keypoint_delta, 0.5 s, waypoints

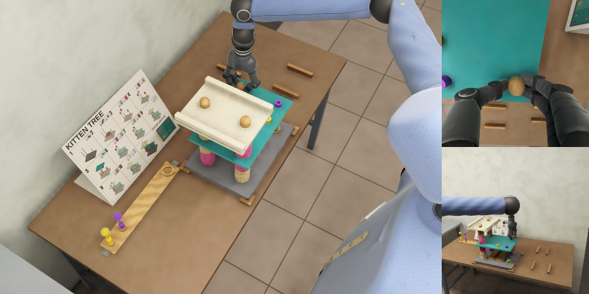R 62 1286 1151, 0 100 1, -86 -1 51, 21, tips 0 -22 176, 15 19 177, -15 22 177. Base. Camera 1501, -1 83 56, 100 1 0

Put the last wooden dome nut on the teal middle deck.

R498501501475499475527500522t500498500i500502500m500502500 B500500500
